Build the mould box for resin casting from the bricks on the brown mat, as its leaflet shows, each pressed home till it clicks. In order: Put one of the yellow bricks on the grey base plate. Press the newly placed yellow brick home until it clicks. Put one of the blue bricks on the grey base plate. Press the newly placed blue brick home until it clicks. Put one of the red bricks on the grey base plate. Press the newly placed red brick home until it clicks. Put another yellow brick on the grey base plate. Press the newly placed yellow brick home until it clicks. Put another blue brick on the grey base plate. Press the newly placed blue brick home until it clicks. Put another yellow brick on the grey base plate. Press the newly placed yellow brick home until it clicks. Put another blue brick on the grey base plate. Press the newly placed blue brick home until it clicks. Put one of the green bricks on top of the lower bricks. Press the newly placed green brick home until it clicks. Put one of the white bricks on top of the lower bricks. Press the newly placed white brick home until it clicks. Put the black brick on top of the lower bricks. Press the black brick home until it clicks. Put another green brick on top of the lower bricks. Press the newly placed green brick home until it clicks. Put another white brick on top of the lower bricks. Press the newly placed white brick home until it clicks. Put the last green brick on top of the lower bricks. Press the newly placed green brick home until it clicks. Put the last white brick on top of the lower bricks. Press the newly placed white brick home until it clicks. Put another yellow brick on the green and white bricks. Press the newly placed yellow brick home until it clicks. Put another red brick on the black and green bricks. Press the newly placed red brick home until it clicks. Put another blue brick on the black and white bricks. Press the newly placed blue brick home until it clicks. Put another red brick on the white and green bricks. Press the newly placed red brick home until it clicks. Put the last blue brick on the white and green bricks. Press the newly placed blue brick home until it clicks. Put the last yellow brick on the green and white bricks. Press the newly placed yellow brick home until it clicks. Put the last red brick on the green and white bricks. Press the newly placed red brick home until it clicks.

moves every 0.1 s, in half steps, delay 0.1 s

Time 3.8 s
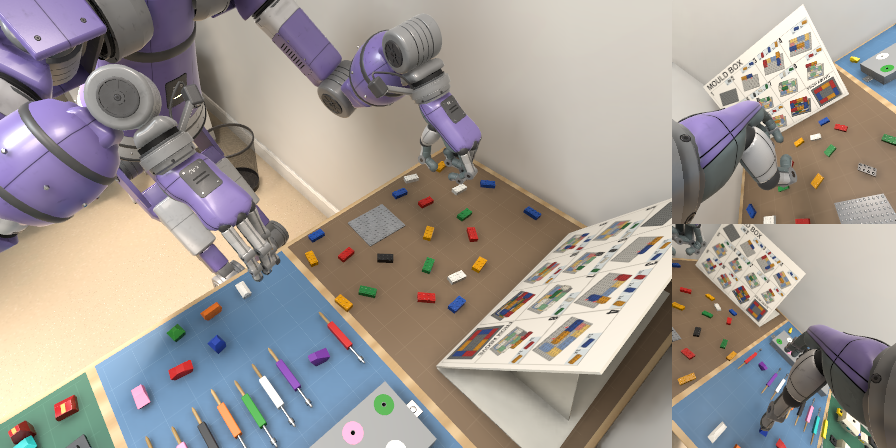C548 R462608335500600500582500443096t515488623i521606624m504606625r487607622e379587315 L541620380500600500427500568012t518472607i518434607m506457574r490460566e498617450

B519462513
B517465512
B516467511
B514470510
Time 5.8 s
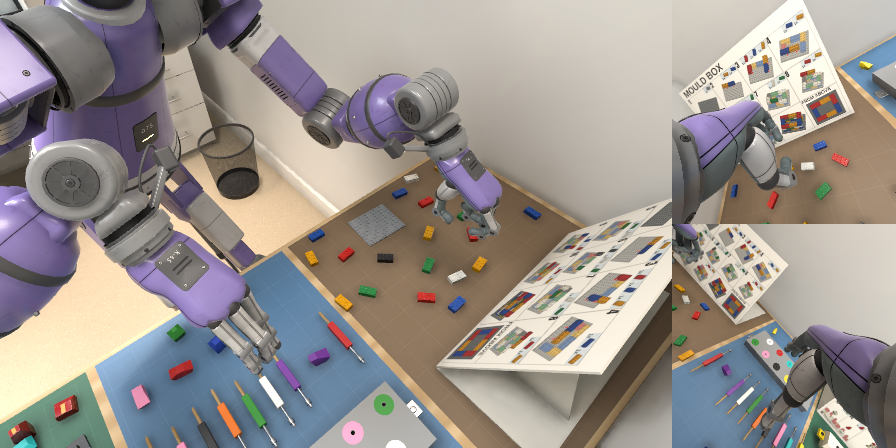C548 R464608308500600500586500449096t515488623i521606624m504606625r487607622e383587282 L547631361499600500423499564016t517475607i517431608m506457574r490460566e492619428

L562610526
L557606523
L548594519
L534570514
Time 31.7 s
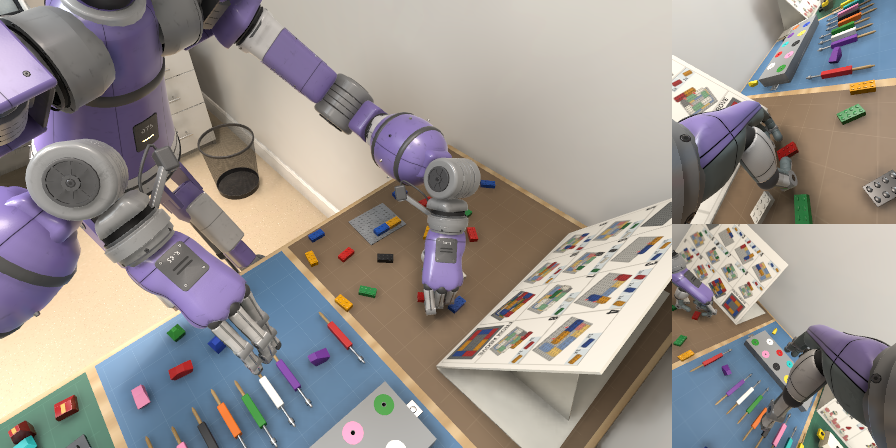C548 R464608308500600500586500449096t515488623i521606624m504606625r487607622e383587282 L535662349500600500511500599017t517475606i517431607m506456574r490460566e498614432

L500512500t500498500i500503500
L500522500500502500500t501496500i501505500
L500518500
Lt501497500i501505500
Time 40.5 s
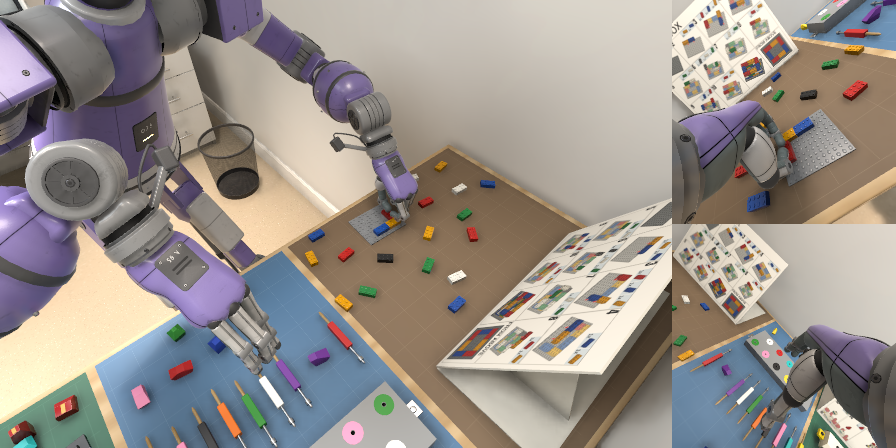C548 R464608308500600500586500449096t515488623i521606624m504606625r487607622e383587282 L523662401500600500442500581000t518464605i519443606m507457568r490459561e473614485

L500490502t500509502i498487503m499500505r500500504
L497476497t499516501i497480502m499500502
L488468474500498500500t498516501i497479499m500500502
L475472448500494500500t498510501i499491499
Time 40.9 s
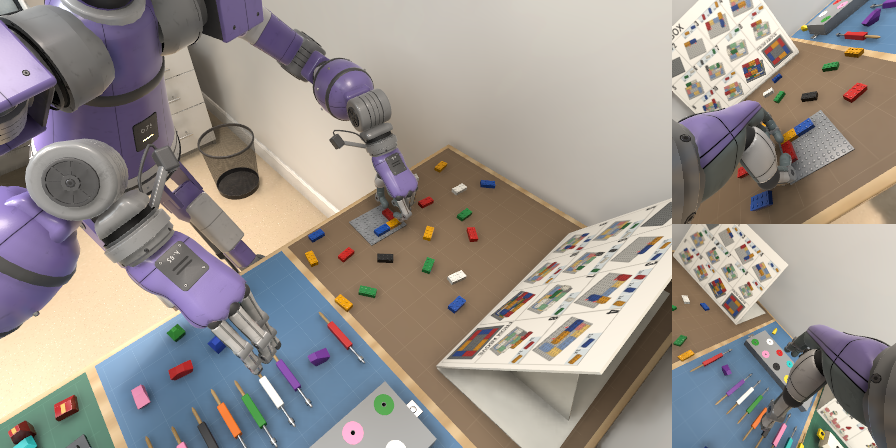C548 R464608308500600500586500449096t515488623i521606624m504606625r487607622e383587282 L523659400500600500442500581020t517476607i516426609m506457573r490460566e474614485

L459482417500492500500t499504500i500500499
L448494395500490500500
L443500384500488500500
L445500386500488500500i500501500
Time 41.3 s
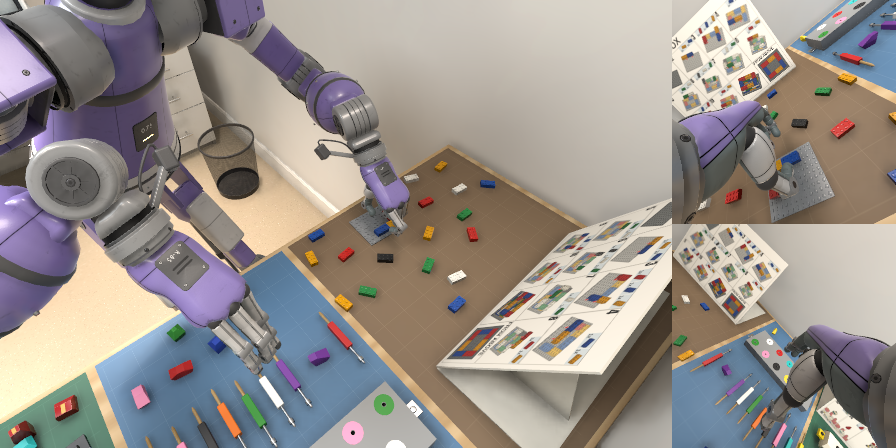C548 R464608308500600500586500449096t515488623i521606624m504606625r487607622e383587282 L515656385500600500438500578029t516483607i516422608m506457574r490460566e473623473

L443500384500488500500
L444502388500488500500
L448510397500490500500
L459520415500492500500
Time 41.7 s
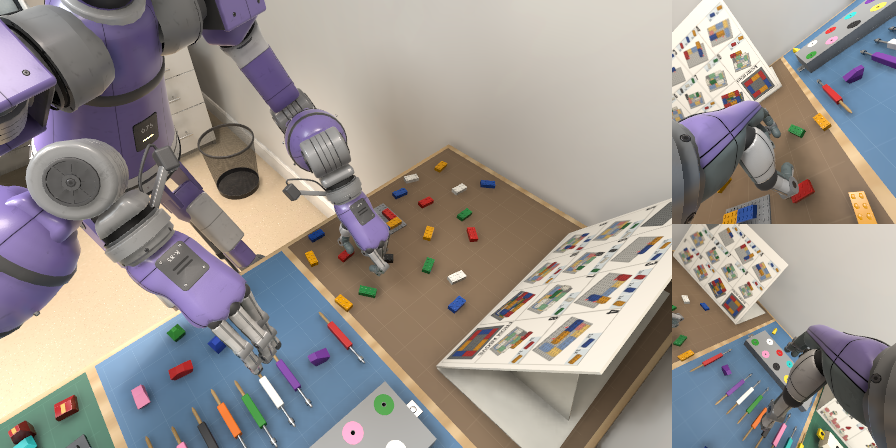C548 R464608308500600500586500449096t515488623i521606624m504606625r487607622e383587282 L503656359500600500430500572028t516483607i516423608m506457574r490460566e468633443

L471526439500494500500
L481526464498496500500e498502476
L490518484e507498496
L497508497
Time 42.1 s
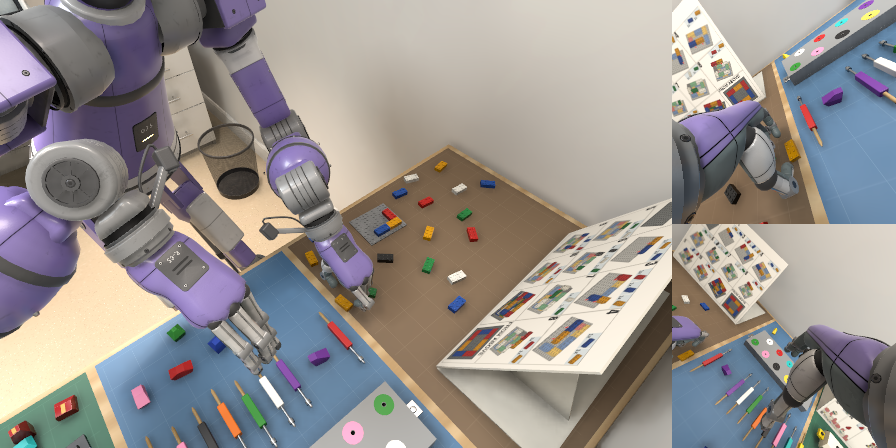C548 R464608308500600500586500449096t515488623i521606624m504606625r487607622e383587282 L497661347500600500428500569028t516483607i516423608m506457574r490460566e467634435

L500502500500500500500
hold
L500502500t500496500i500503500
L500512500t501494499i501505500
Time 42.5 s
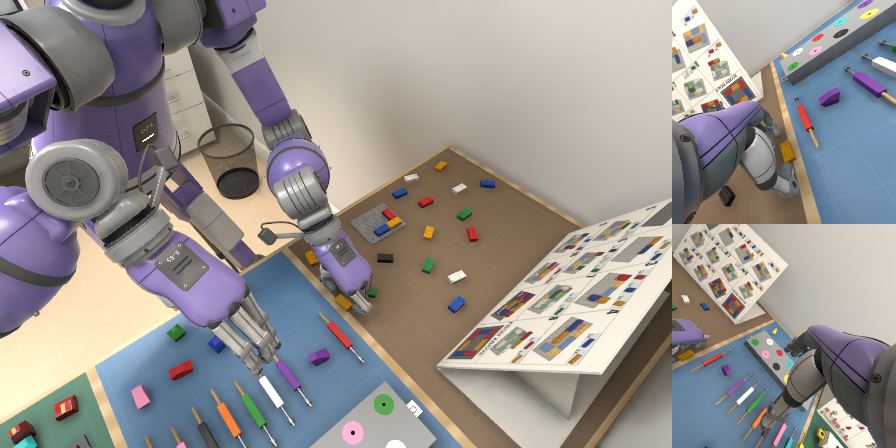C548 R464608308500600500586500449096t515488623i521606624m504606625r487607622e383587282 L497662347500600500428500569027t516482607i516424608m506457574r490460566e467634435

L498522500i501505500
L498518500i501505500
L500506500t500499500i500505500
Li500505500
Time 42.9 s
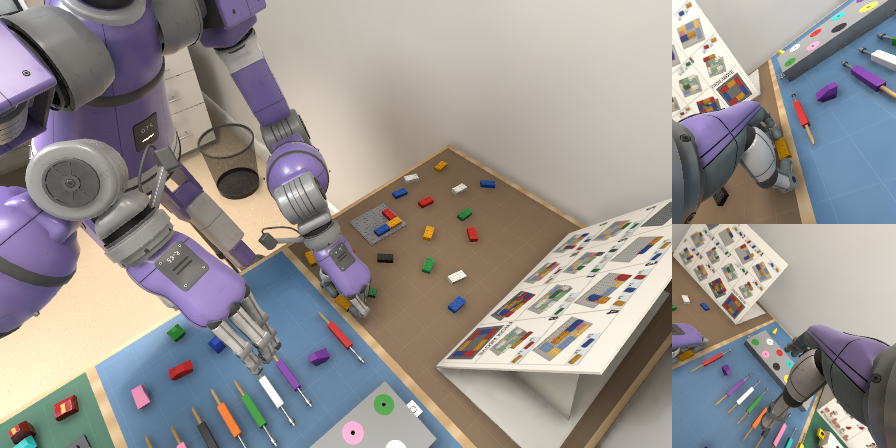C548 R464608308500600500586500449096t515488623i521606624m504606625r487607622e383587282 L497665347500600500428500569019t517477606i517429608m506457574r490460566e466635436

Lt499504500i500505500
Li501502500
Lt500497499i500502499r500500499
Lt501492499i501504498m500500497r500500497
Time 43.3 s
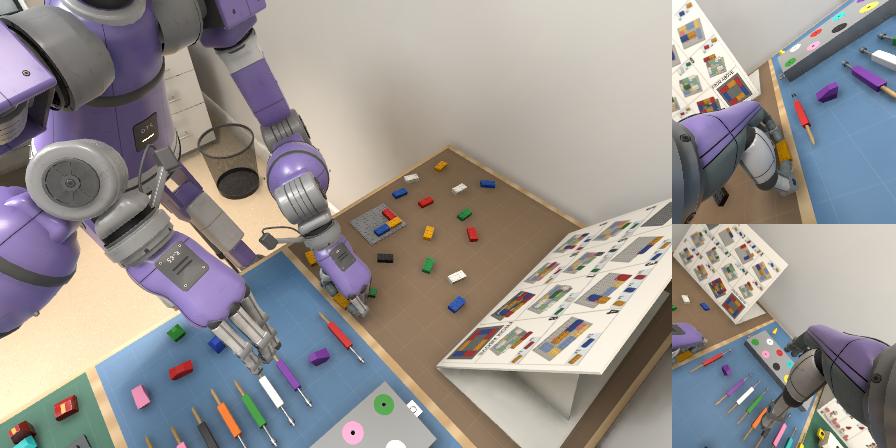C548 R464608308500600500586500449096t515488623i521606624m504606625r487607622e383587282 L497665347500600500428500569019t516480606i518434608m506457574r490460566e466635436

L500498500t501490498i501507497
L502486500m500500497r500500497
L503474503t500492498i501508497m500500497r500500497
L510464522500504500500m500500497
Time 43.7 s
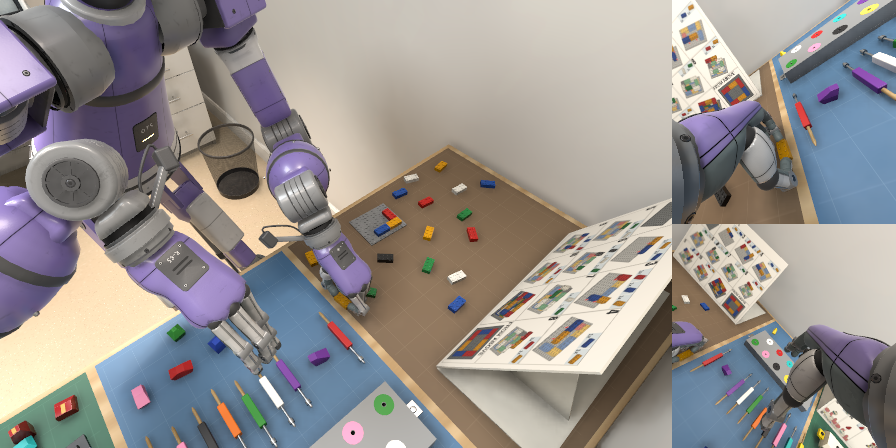C548 R464608308500600500586500449096t515488623i521606624m504606625r487607622e383587282 L497662347500600500428500569016t517476607i517433608m507457570r490460562e467634436

L519464551500508500500m500500497r500500497
L528474582500510500500m500500497
L535490603500512500500m500500497r500499497
L538500612500516500500e524466624
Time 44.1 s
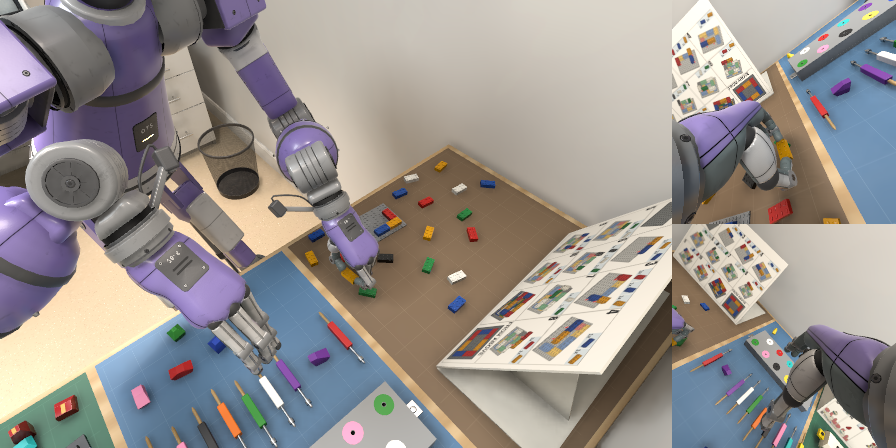C548 R464608308500600500586500449096t515488623i521606624m504606625r487607622e383587282 L501657359500600500431500573016t517475607i517433608m507456567r490459559e469633444

L537502610500516502500m500500497r500499498
L534506599500514502500
L531510583500510500500m500499498r500499499
L521514561500508500500
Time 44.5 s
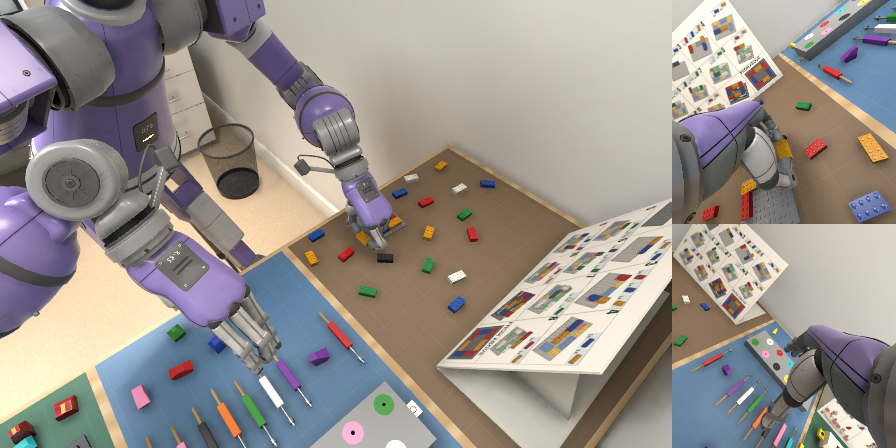C548 R464608308500600500586500449096t515488623i521606624m504606625r487607622e383587282 L509658381500600500440500580016t517475607i517433608m507456564r490458557e473625469

L514514540
L508510517
hold
L500500500
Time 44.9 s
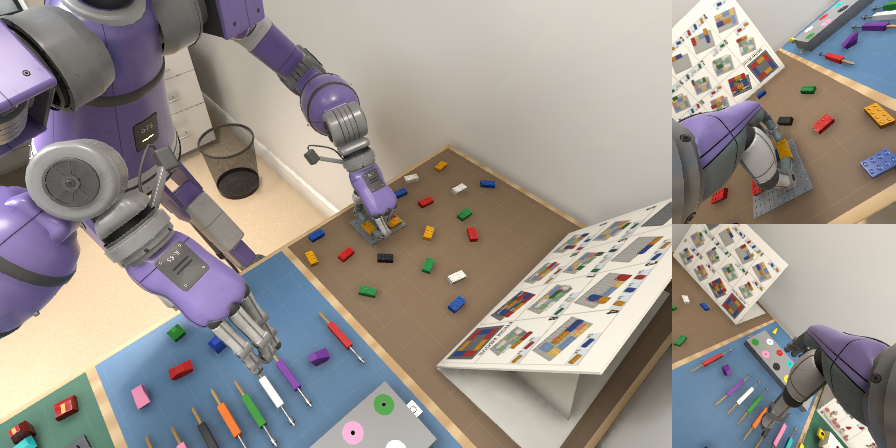C548 R464608308500600500586500449096t515488623i521606624m504606625r487607622e383587282 L511660388500600500442500581016t517475607i517433608m507456563r490458556e473619478

hold
L500502500
L502510500
L501514498499502502500
L502514500
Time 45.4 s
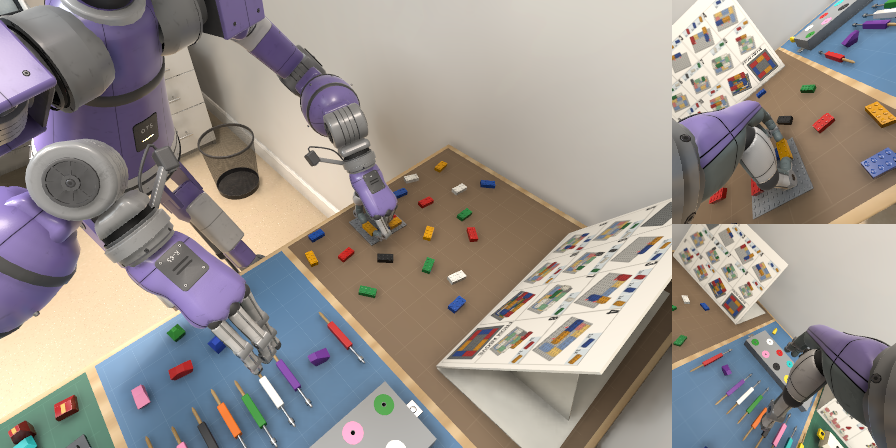C548 R464608308500600500586500449096t515488623i521606624m504606625r487607622e383587282 L511662388499600500442500581016t517475607i517433608m507456563r490458556e473620478

L504510501
L503508503
L500508502
L500508500
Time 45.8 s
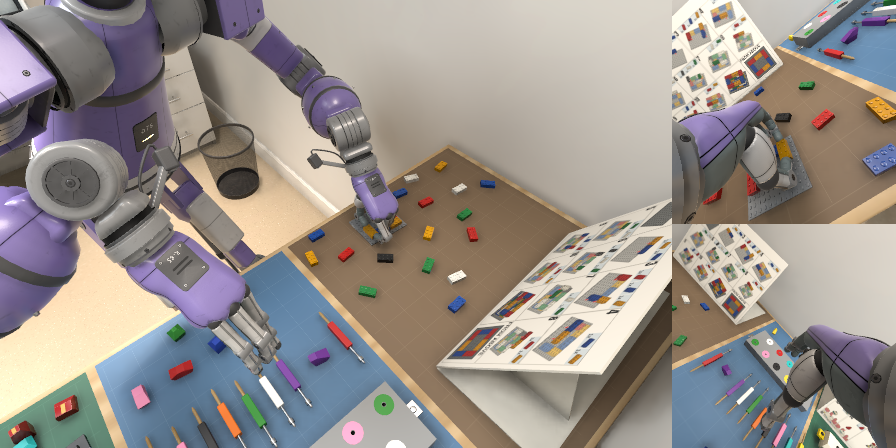C548 R464608308500600500586500449096t515488623i521606624m504606625r487607622e383587282 L512663388499600499442500582016t517475607i517433608m507456563r490458556e473620478

hold
L500498500
L500492500
L500492500
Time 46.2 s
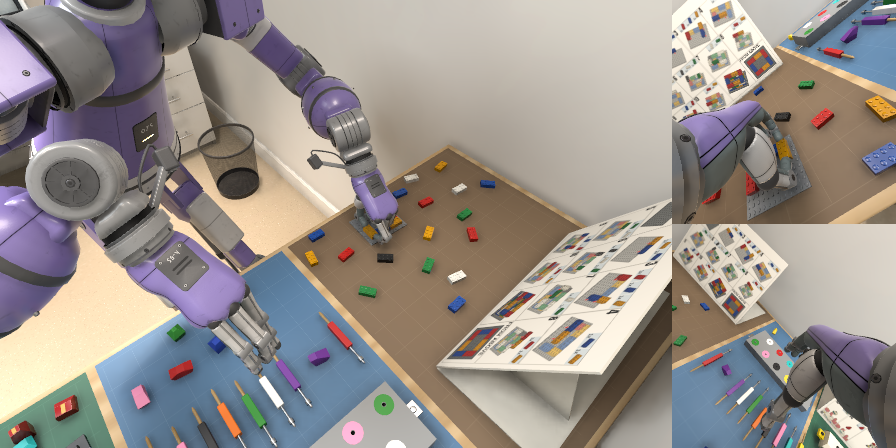C548 R464608308500600500586500449096t515488623i521606624m504606625r487607622e383587282 L512663388499600499442500582016t517475607i517433608m507456563r490458556e473620478

hold
hold
hold
L502504500
L502506500499498502500
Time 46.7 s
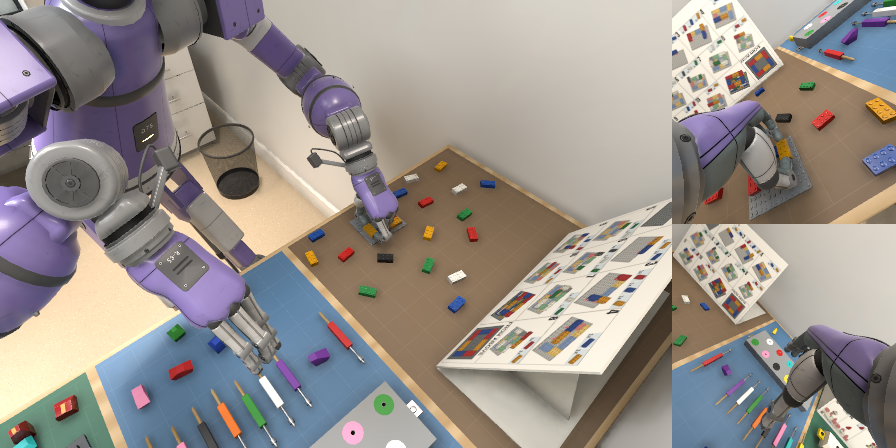C548 R464608308500600500586500449096t515488623i521606624m504606625r487607622e383587282 L512663388499600499442500582016t517475607i517433608m507456563r490458556e473619478

L502506500
L500506500t499493497i502509496r500499499
hold
hold
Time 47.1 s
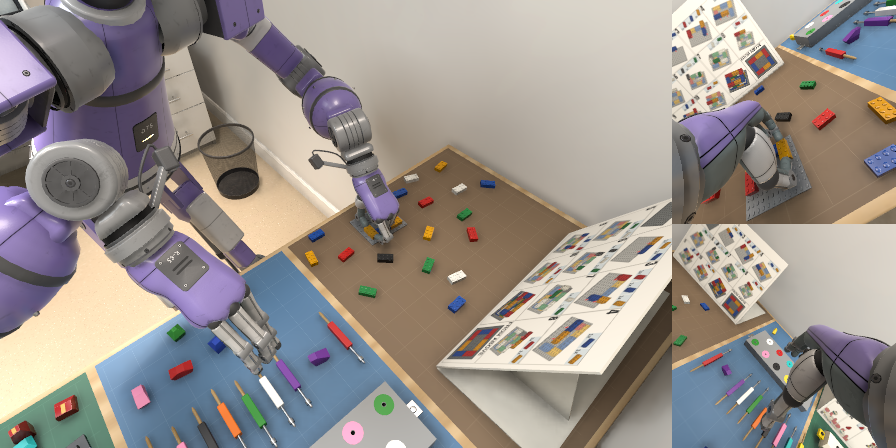C548 R464608308500600500586500449096t515488623i521606624m504606625r487607622e383587282 L512664388498600499442500581016t516475607i517433608m507456563r490457556e472620478

L500498500
L502496501500498500500
L502498501
L500504500
